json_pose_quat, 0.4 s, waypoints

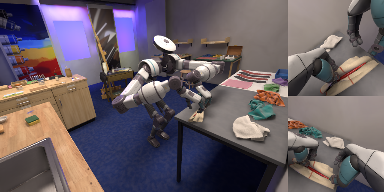R 690 -286 913, -6 31 -95, 99 16 -1, 40, tips 22 28 153, 30 88 155, 6 88 155. L 680 -147 865, -4 0 -100, -100 -3 4, 0, tips 22 -48 154, 32 -64 155, 5 -60 154. Base. Camera 1107 -1068 1407, -72 57 -41, 65 76 -8
{"right": {"position": [0.690, -0.286, 0.913], "rotation": [0.125, -0.640, -0.751, -0.102], "gripper": 0.040, "thumb": [0.022, 0.028, 0.153], "index": [0.030, 0.088, 0.155], "middle": [0.006, 0.088, 0.155]}, "left": {"position": [0.680, -0.147, 0.865], "rotation": [0.013, 0.719, -0.695, -0.013], "gripper": 0.000, "thumb": [0.022, -0.048, 0.154], "index": [0.032, -0.064, 0.155], "middle": [0.005, -0.060, 0.154]}, "base": [0.000, 0.000, 0.000]}

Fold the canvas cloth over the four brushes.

{"right": {"gripper": 0.041, "thumb": [0.022, 0.028, 0.154], "middle": [0.005, 0.088, 0.154]}, "left": {"position": [0.691, -0.147, 0.863], "rotation": [-0.002, 0.719, -0.695, 0.002], "thumb": [0.023, -0.069, 0.146], "index": [0.029, -0.049, 0.150], "middle": [0.006, -0.055, 0.151]}}
